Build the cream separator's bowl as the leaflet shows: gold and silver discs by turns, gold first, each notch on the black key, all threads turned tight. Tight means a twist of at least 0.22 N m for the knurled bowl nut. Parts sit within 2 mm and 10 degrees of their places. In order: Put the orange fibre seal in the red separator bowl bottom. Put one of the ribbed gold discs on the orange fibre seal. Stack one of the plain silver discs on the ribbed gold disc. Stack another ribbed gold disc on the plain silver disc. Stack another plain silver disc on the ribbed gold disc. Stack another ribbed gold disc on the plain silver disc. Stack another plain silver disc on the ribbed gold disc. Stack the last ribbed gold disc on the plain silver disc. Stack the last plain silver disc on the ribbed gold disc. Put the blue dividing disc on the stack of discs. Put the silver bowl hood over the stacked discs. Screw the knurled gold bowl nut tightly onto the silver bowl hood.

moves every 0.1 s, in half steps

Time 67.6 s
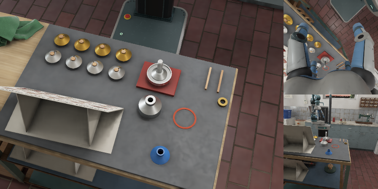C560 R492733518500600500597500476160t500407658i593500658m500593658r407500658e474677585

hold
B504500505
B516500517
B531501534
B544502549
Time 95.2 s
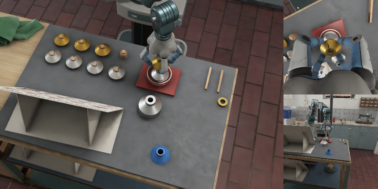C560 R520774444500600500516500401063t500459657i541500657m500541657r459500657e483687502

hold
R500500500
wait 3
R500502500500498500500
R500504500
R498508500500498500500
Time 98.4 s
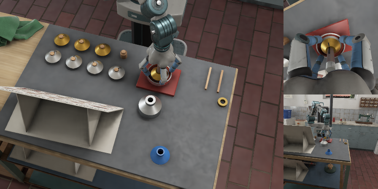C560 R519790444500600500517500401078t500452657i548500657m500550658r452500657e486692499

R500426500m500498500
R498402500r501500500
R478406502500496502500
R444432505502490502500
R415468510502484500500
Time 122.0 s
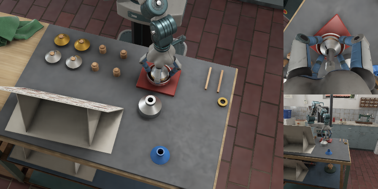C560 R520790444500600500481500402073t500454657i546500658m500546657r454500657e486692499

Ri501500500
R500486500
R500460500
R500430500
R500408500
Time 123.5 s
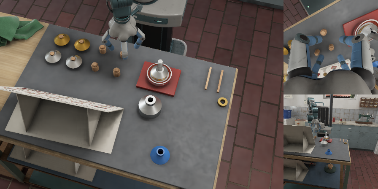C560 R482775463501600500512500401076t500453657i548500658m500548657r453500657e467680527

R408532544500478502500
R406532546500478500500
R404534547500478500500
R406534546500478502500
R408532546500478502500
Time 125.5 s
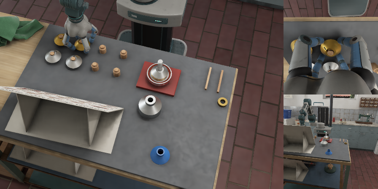C560 R437801486500600500548500412064t500459658i541500658m500541658r459500658e455684533

Rt500506497i489500496m500489496r511500496
R500496500
R500472500r510500497
R506448497
R532438484500510500500
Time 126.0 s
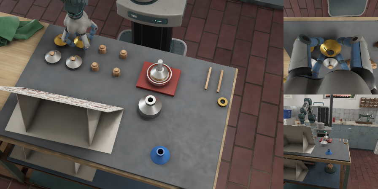C560 R438794486499600500547500412062t500459657i540500657m500540657r459500657e456682536

R564444469500520500500
R584454457502528500500
R594460454502532500500
R595464451500532498500
R596466453500530498500
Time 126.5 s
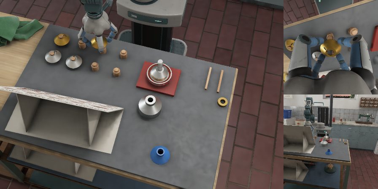C560 R460782474500600500522500403062t500459657i540500657m500540657r459500657e462679536

R596466453500532500500
R597464451500532500500e523508470
R598464453500532498500
R596466455500532498500
R595466451500530498500
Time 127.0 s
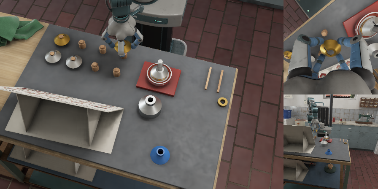C560 R485773461499600500493500400062t500459657i540500657m500540657r459500657e468680527

R595466451500532500500
R596468453500532500500
R596472453500532498500
R597484451500532498500
R596496453500530500500
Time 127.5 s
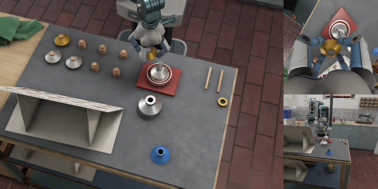C560 R508766450500600500467500405062t500459657i540500657m500540657r459500657e476683511

R575518463500524500500
R549534476498516498500e531526466
R523534490
R506524497
R500516500
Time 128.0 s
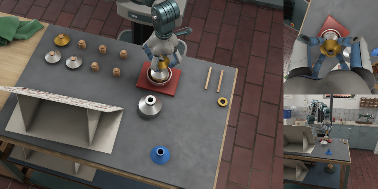C560 R520773444500600500456500410062t500459657i540500657m500540657r459500657e483688503

R498512500500500500500
hold
R500504500
hold
R498502500
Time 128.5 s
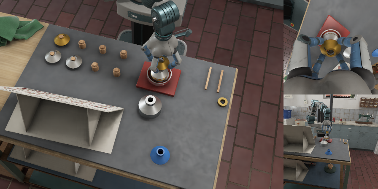C560 R520774444500600500456500410062t500459657i540500657m500540657r459500657e484688502

hold
hold
hold
R500502500
R498504500
R498508500
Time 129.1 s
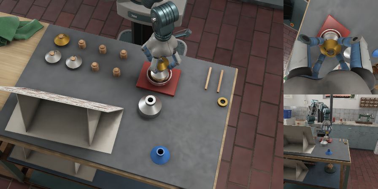C560 R519775444500600500456500410062t500459657i540500657m500540657r459500657e483688502

R500512500
R500518500t500505500
R500522500
R500526500
R500530500
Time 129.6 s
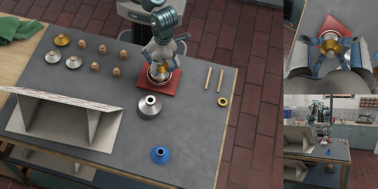C560 R519781444500600500456500410062t500459658i540500657m500540657r459500657e484689501

R500540500
R500544500
R500534500
R500518500
R500508502
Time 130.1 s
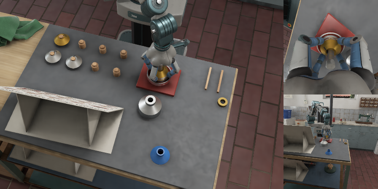C560 R519789444500600500456500410062t500459658i540500657m500540657r459500657e486692499

hold
R500500500
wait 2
Rt500503499i495500499m500495499r505500499
Rt500501500i501500500m500501500r501500500
Rt500498500i502500500m500502500r498500500
Rt500496500i504500500m500504500r496500500
Rt500493500i506500500m500506500r493500500
Rr495500500
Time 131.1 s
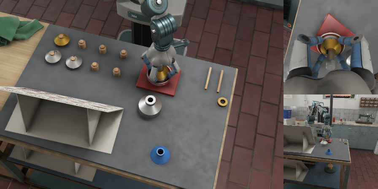C560 R519789444500600500456500410071t500455658i545500658m500545657r455500657e486692499

Rt500497500
hold
R500486500
R500460500
R500432500
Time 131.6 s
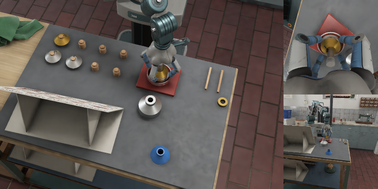C560 R519785444500600500456500410077t500452658i548500658m500548657r452500657e485691500

R500410500
R479412497500494500500
R446434495500486500500
R415462492502478500500e462494525
R399486493502472500500
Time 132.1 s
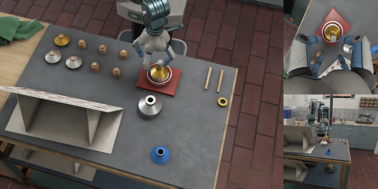C560 R512768443500600499462500407077t500452658i548500657m500548657r452500657e478685506

R394506500500468502500
R396522511500468502500
R400528521500468500500
R399532527500470500500
R399534529500470500500
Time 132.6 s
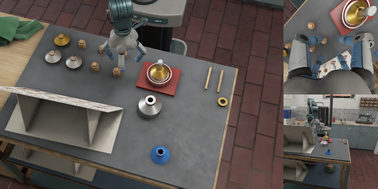C560 R483772447500600500493500400077t500452658i548500657m500548657r452500657e468684514

R401536529500470502500
R402536531500468502500
R402534531500470500500
R401534529500470500500
R401534529500470502500e472510513
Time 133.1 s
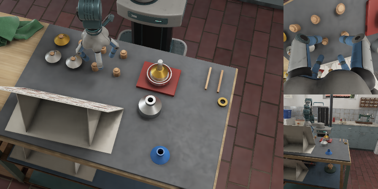C560 R457782455501600500521500402077t500452658i548500657m500548657r452500657e460684519

R401536529500468502500e471518511
R401534529498468500500
R411542525498472500500
R426556521500478502500
R450560515500484502500
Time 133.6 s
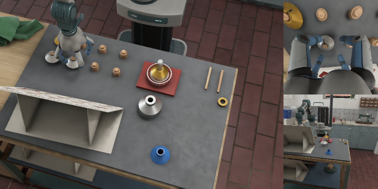C560 R433793462500600500545500411077t500452658i548500657m500548657r452500657e452688520

R477554508
R494538503
R502518500
hold
hold
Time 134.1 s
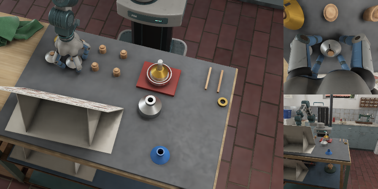C560 R430801463500600500548500412077t500452658i548500657m500548657r452500657e449691516

hold
Rt500512500i488500500m500488500r511500500
hold
Rt500511500i489500500m500489500r511500500
Rt500502499i497500499m500496499r503500499
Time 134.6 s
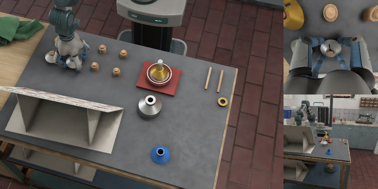C560 R430801463500600500548500412063t500460659i541500658m500542658r459500658e449691517

Rt500505497i492500497m500491497r508500497
Rt500507497i490500496m500489496r510500496
R500486500r510500497
R500458500t500506498
R517440495
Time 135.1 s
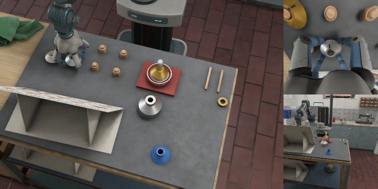C560 R430796463500600500548500412062t500460657i540500657m500541657r459500657e450690518

R551438489500502500500
R581448484502504500500
R596456482502506500500
R602462479500506500500
R604466478500506500500e535492504
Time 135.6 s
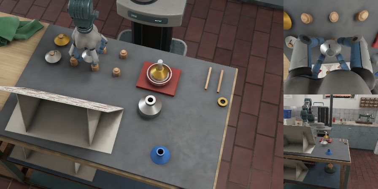C560 R450784459499600500545500410062t500460657i540500657m500541657r459500657e459683521

R604466478500506498500e532500497
R602464481502504498500
R602464481502504498500
R602466479500506500500
R602464479500506500500
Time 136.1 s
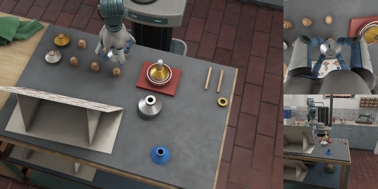C560 R477775453499600500540500408062t500460657i540500657m500541657r459500657e467682519

R602464479500504500500
R604466478500504498500
R604470478500506498500
R606478480500506500500
R608490478500506500500e545518456
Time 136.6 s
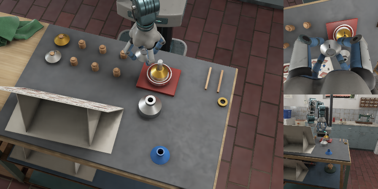C560 R507766447499600500534500406062t500460657i540500657m500541657r459500657e475683511

R594508480
R565528487500502498500
R535536494500502498500
R512532498
R502520500
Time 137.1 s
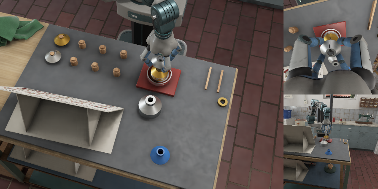C560 R519772444500600500532500405062t500460657i540500657m500541657r459500657e483687503

R498512500
R500508500
R500506500
hold
hold
hold
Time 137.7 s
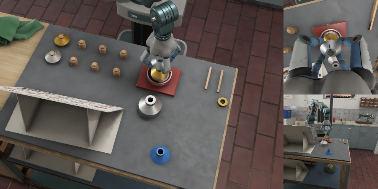C560 R519775444500600500532500405062t500460657i540500657m500541657r459500657e483687502

hold
R500502500
R500504500
R500510500
R500514500
R500518500
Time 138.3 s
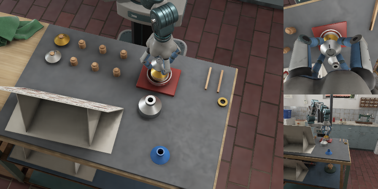C560 R519777444500600500532500405062t500460657i540500657m500541657r459500657e483688502

R500522500
R500526500
R500530500
R500534500
R500538502
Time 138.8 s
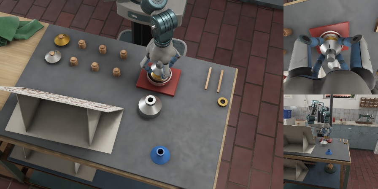C560 R519784444500600500532500405062t500460657i540500657m500541657r459500657e485690500

R500530500
R500518500
hold
hold
R500500500
Rt500505499i491500498m499489497r510500497
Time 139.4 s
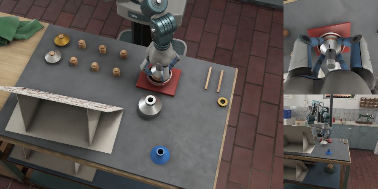C560 R519788444500600500532500405062t500460657i540500657m500541657r459500657e485691499

hold
Rt500503500i496500499m499495499r505500499
Rt500501500i499500500m500501500r499500500
Rt500498500i502500500m500502500r498500500
Rt500496500i504500500m500504500r496500500
Rt500494500i506500500m500506500r494500500
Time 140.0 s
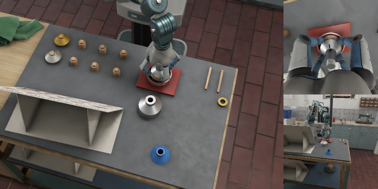C560 R519788444500600500532500405067t500457657i543500657m500543657r457500657e485691499

Rt500495500m500505500r495500500
Rm500503500
Ri502500500
R500484500
R500456500
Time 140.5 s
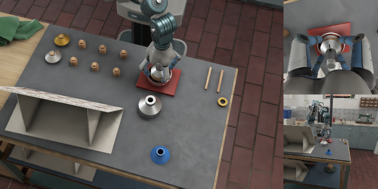C560 R519787444500600500532500405076t500453657i548500657m500548657r452500657e485690499

R498426500e487484520
R496402501e484482525
R474410513
R436444529502498500500
R405480540502496500500
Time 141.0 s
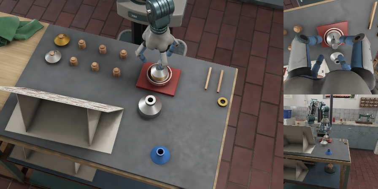C560 R513768447500600500533500406076t500452657i548500657m500548657r452500657e479685508

R394502546500496502500
R396516546500496502500
R396522546502494502500
R396526546502494500500
R396528546500496500500
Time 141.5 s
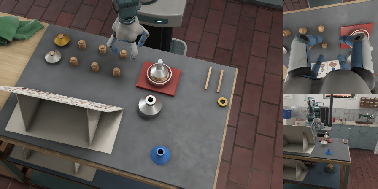C560 R486771459500600500538500407076t500452657i548500657m500548657r452500657e468680524

R398528546500496500500
R396526546500496502500
R398528544500496502500
R398528546500496502500e483502531
R396528546500496500500e483506529
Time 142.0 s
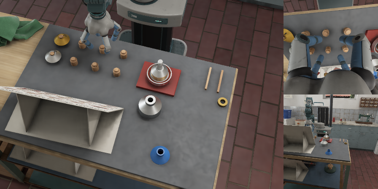C560 R459779472500600500541500409076t500452657i548500657m500548657r452500657e462679535

R396526546500496500500e480504524
R396526544500496502500e478506516
R398528544500494502500
R398528546
R396528546500496502500
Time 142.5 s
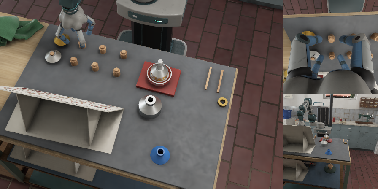C560 R435786483500600500545500411076t500452657i548500657m500548657r452500657e456681539

R403534541500496502500
R415548537500496502500
R440556526
R472556513
R494540503
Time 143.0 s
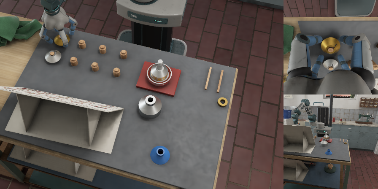C560 R413799493500600500548500412076t500452657i548500657m500548657r452500657e446686536

R502518500
R502504498
R502500500500500500500
hold
Rt500506500i494500500m500494500r505500500
